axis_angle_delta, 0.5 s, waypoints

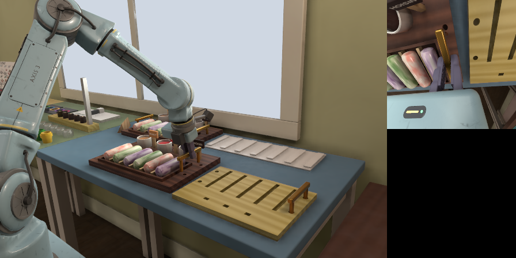R 555 -43 76, 26 2 -96, 4 -100 -1, 11. Base. Camera -89 -628 415, 72 63 -29, 65 -76 -5

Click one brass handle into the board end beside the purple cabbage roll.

position: 0.9 0.1 -0.6; rotation: 0.52 -0.85 0.13 0.1; gripper: 0.0
base: 0.0 0.0 0.0
